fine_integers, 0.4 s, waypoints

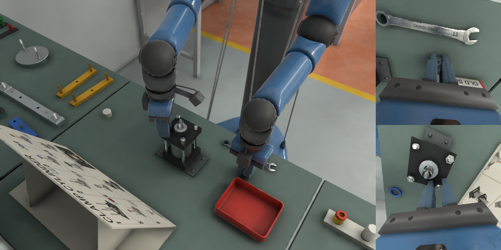R 574 9 980, 0 0 -100, 87 50 0, 18. L 489 219 864, 0 0 -100, 0 100 0, 12. Base. Camera 977 389 1599, -54 -41 -74, -59 80 -1
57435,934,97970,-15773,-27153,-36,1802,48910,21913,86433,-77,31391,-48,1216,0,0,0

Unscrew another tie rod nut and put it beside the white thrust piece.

57458,938,97989,-15987,-27074,27,2,48960,21912,86336,-95,31410,-76,16,-25,10,0
